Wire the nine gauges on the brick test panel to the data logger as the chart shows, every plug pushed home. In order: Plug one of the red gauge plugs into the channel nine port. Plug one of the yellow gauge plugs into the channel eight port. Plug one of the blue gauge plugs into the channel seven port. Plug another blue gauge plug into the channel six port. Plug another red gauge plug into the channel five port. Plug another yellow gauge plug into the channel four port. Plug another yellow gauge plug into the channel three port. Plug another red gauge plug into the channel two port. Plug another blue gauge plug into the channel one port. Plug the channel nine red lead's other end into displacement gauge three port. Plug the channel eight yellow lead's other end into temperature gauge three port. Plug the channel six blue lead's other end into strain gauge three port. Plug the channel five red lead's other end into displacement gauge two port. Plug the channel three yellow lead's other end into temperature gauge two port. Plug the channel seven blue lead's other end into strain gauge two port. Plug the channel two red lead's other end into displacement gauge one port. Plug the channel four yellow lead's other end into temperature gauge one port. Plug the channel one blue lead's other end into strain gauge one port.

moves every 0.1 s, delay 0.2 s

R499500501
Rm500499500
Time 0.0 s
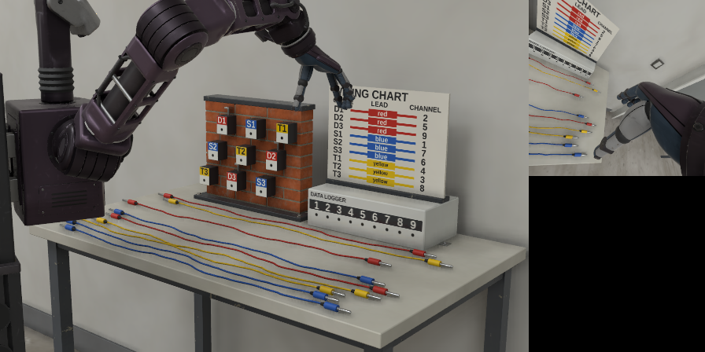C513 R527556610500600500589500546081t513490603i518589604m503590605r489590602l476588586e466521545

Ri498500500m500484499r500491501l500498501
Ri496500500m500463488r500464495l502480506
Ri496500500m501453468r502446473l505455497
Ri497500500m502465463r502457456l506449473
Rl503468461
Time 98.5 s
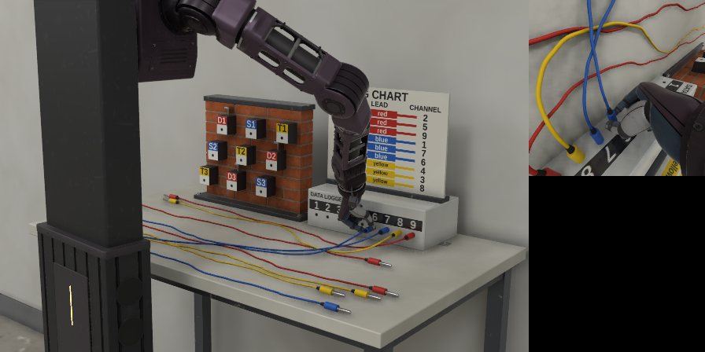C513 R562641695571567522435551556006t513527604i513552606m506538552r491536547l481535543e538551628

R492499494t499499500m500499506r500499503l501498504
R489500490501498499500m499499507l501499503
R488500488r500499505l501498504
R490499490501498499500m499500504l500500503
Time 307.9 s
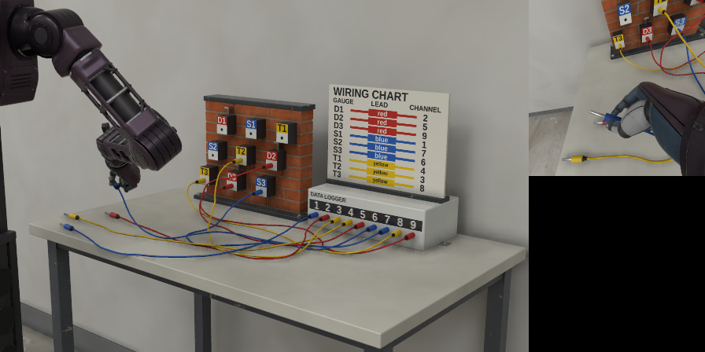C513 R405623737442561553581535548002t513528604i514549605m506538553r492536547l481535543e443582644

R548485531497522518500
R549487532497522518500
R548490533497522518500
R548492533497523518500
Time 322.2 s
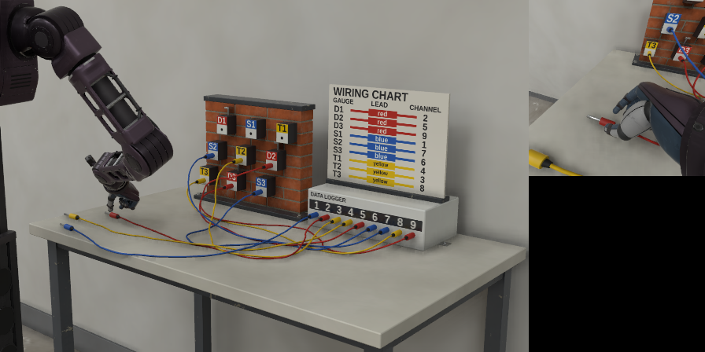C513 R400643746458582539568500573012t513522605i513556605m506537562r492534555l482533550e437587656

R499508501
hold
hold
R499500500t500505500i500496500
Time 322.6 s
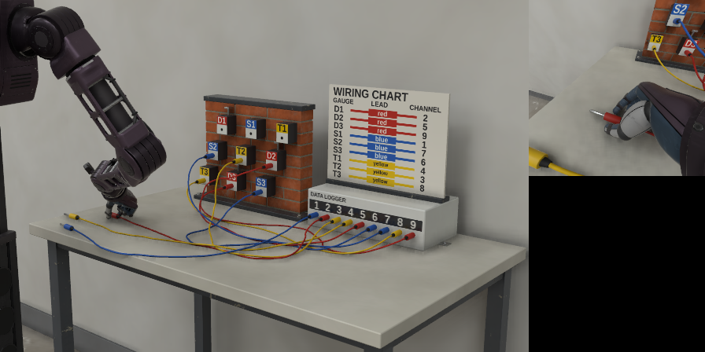C513 R399648747458582539568500573012t513522605i513556605m506537562r492534555l482533550e433590657

hold
Rt500505500i500496500
Rt499505500i500495500
Rt499505500
Rt499501500i500499500
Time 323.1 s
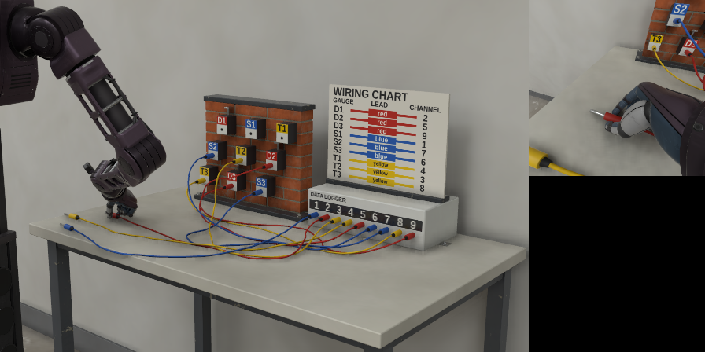C513 R398648747458582539568500573006t513527605i513553605m506537562r492534555l482533550e433590657

Rt500506498i501494498l500500499
Rt501511496i502489496m500500497r500500497l500500498
Rt501514495i502487495
Rt500509497i501492497l501500498
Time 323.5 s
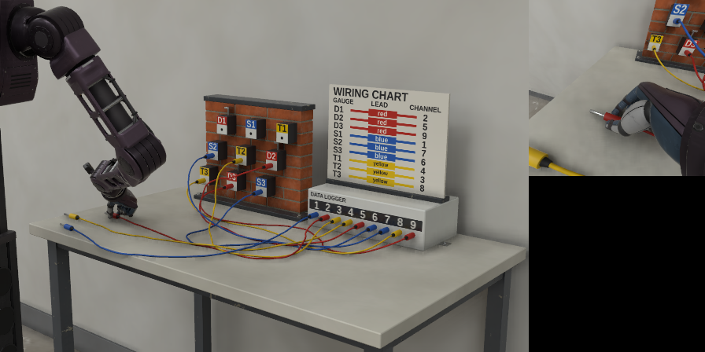C513 R398647747458582539568500573003t513528605i513551605m506537562r492534555l482533550e433590657

Rt500505498i501495498m500500497r499500498l500500498
Rr499500498
Rm500500497r500500498l500500498
Rr500501498
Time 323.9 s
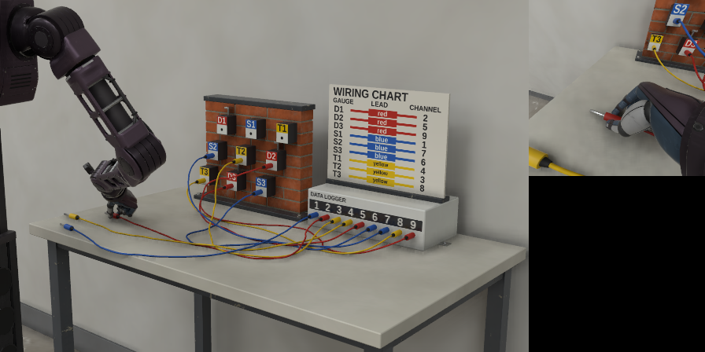C513 R398648747458582539568500573003t513529604i513551605m506537558r492534552l482533547e433590657

R499498500
R499491500e502490502
R499482500e502481502
R499474501e502475501
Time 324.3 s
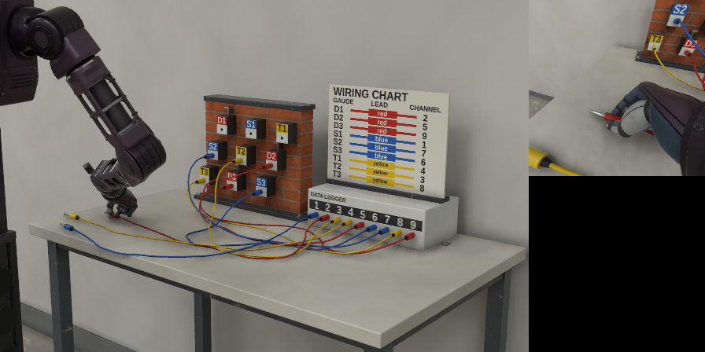C513 R398647747458582539568500573003t513528604i513551605m506537556r492535550l482533545e433590657

R499473500e501475500
R499475500e500476500
R499481500e498478500
hold
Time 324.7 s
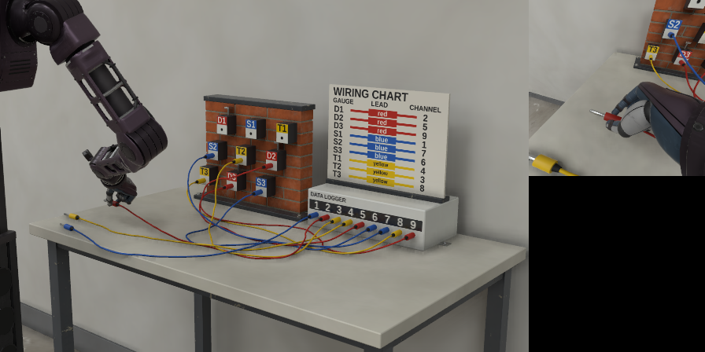C513 R398638747458582539568500573003t513528604i513551605m506537556r492535549l482533545e434582657

hold
hold
hold
hold
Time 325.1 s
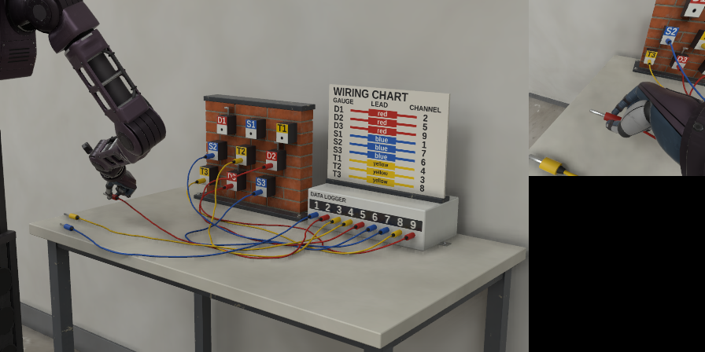C513 R398634747458582539568500573003t513528604i513551605m506537556r492535549l482533545e433576657

hold
R500494500499508506500t501507498i501494498l500501499
R501488500499515513500t501508498i501493498m500500499r500501499
R503478500499519518500m500500498l500501499
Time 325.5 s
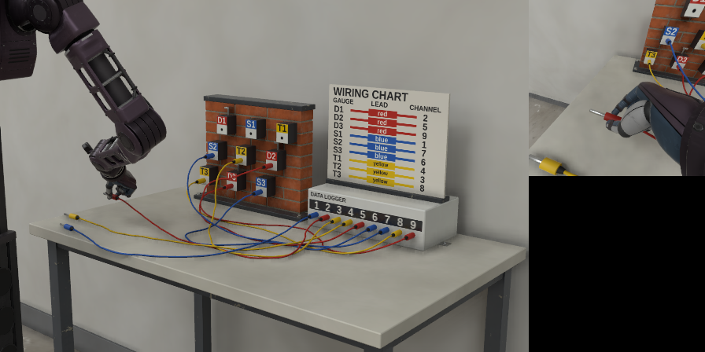C513 R398634747458582539569500573003t513528604i513551605m506537556r492535549l482533545e433576657

R506470500499520519500t501509497i501492497r500501498l500501499
R514461501499520518500i501491497l500501499e511493493
R522456502499520518500t502511497i502489497m500501499l500501499e517489495
R531455504499520518500t502512496i502488496e521485497
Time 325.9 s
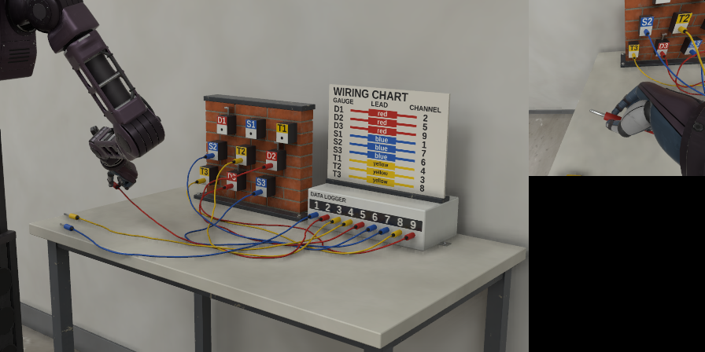C513 R400625747451572549582519553002t513529604i513551605m506537554r492536548l482535544e433577654

R537457506499520518500t502514495i503486495l500500499
R543461508499520518500t502516494i503484494
R546466509499520518500t502518493i503482492
R549471510500520518500t502517493
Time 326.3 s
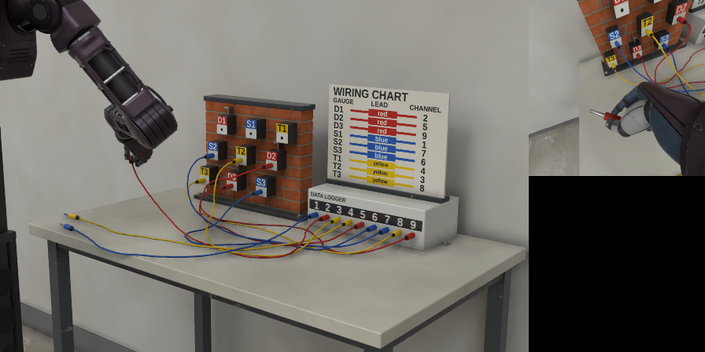C513 R413608749450561562586541530002t514530604i514551605m506538553r492536547l482535543e440572653

R551476511499520518500e518482504
R552480513499519518500t504517493m500500499
R553484516499520518500
R550490518499520518500t507516494i497482492
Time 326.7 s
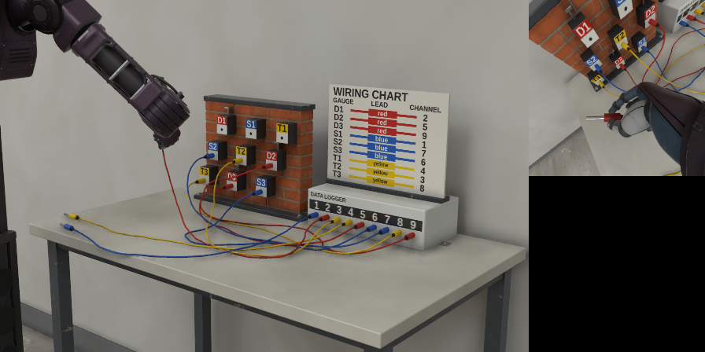C513 R432597754454550573578562507000t511531603i519549605m506538553r492536547l481535543e447566654

R546494520499520518500
R538499519499520518500t508517493
R529502518499520518500
R520504515499521518500t508517493i497481491
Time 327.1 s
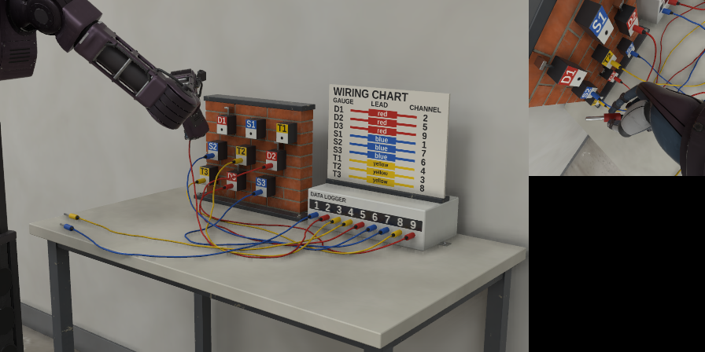C513 R452593762463541583560579487001t512531604i520549605m506538552r492536547l481535543e450562660

R512504511499519517500
R505503506499513511500t509517493
R501501502t506515494i499485494
Rt499509497i499491497r500500499
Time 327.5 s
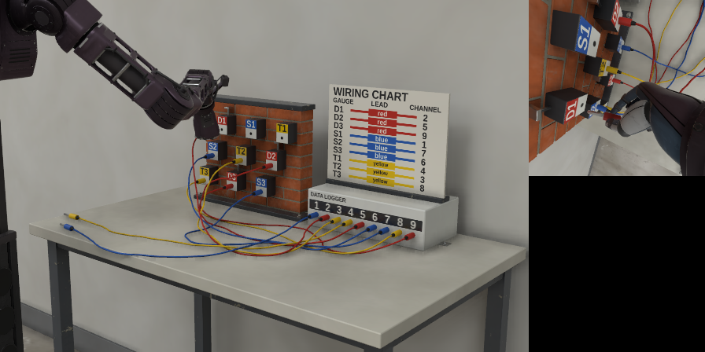C513 R459594767476536590535590473002t516530604i516550605m506538552r492536547l481535543e447563668

Rt495507498i500494498
Rt494506498
hold
hold
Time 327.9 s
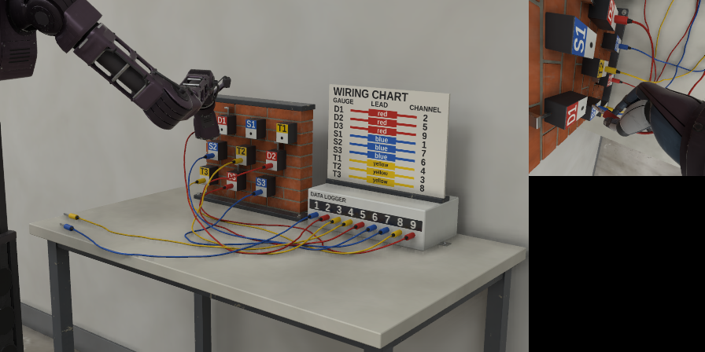C513 R460595768478536591533590472002t517530604i513551605m506538552r492536547l481535543e446564669

hold
R498499499
hold
hold
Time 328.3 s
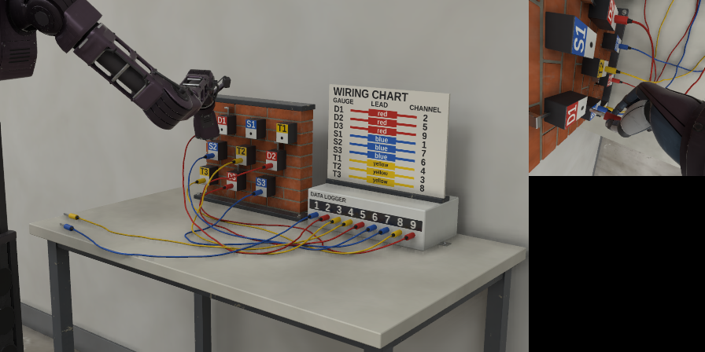C513 R460595768478536591533590472003t514529604i513551605m506538552r492536546l481535543e446564669

R499499500
hold
hold
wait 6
R499499500
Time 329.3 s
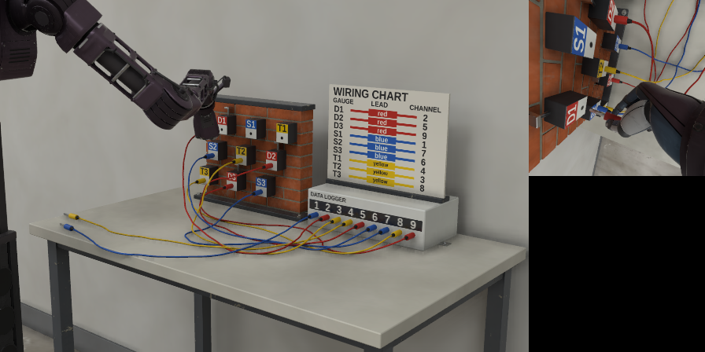C513 R460595767478536591533590472003t514529604i513551605m506538552r492536546l481535543e446564669

R501499502500499501500
R503499504500497501500
R504499505500496501500
R503499505
R502499504
R501499503500499500500
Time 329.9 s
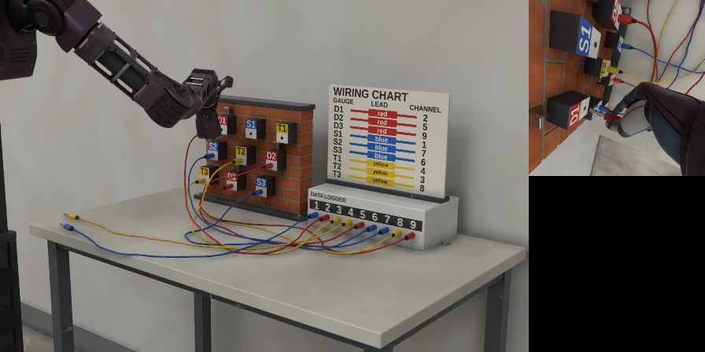C513 R461594769475536590533591473003t514529604i513551605m506538552r492536546l481535543e447563671

R501499503t499506498i501491497
R501499503
R501499502
R501499502
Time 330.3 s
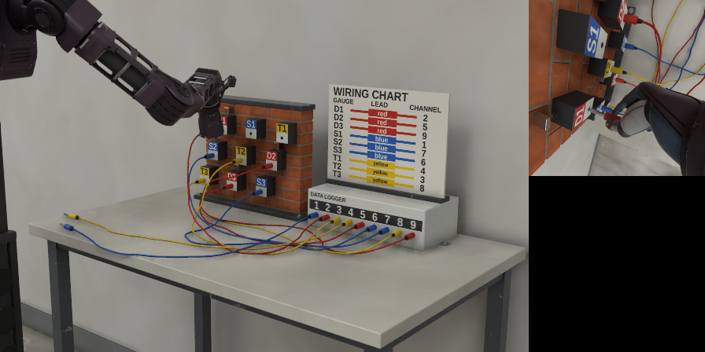C513 R462594770473536590533591474003t514529604i513551605m506538552r492536546l481535543e447562672

R499499500
R498499499t502507498
hold
hold
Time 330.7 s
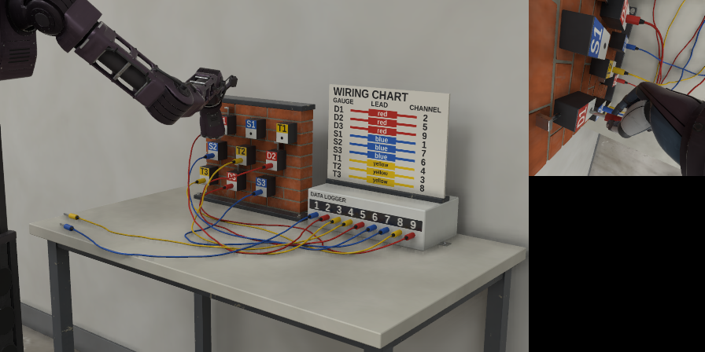C513 R462594771473536590533591474003t512529604i513551605m506538552r492536546l481535543e446562673

hold
hold
hold
R497500497
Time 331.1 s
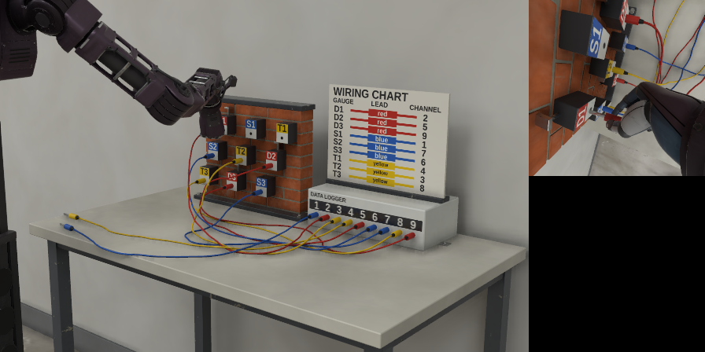C513 R462594771473536590533591474003t513529604i513550605m506538552r492536546l481535543e447562673

R495499495
R495499495
hold
hold
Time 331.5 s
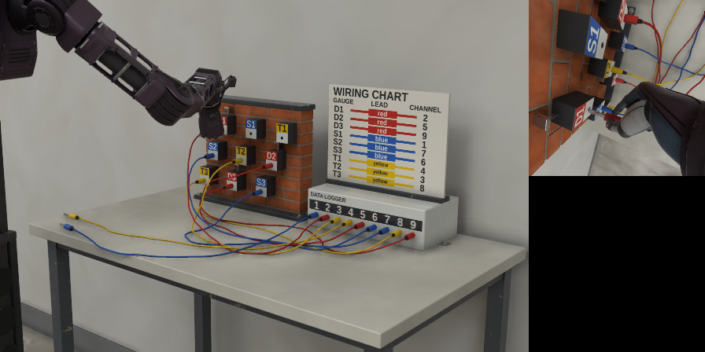C513 R462594770473536590533591474003t513529604i513550605m506538552r492536546l481535543e447562672

hold
hold
R499500501499502500500
R500500501499504500500
R501500502499504500500
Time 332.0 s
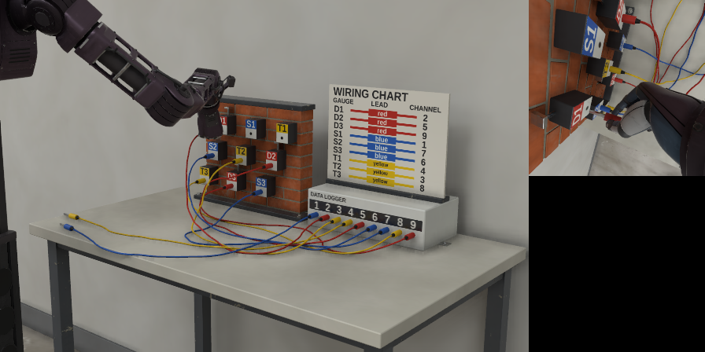C513 R461594769473536590533591474003t513529604i513550605m506538552r492536546l481535543e447563671

R501500503
R501500503
R501499502
R501499502
